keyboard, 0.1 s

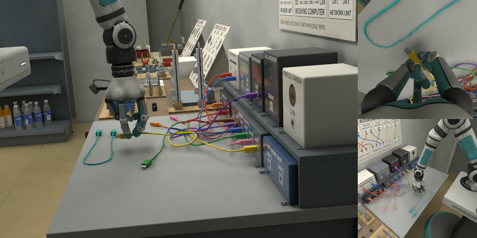R -154 326 1271, 2 100 -5, 98 -1 18, 30, tips 0 28 100, 13 -5 148, 12 17 147, -12 17 146, -14 -5 148. Base. Camera 379, -2 23 97, 100 7 0

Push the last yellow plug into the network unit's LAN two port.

> a3 r3 s23 k2 q7
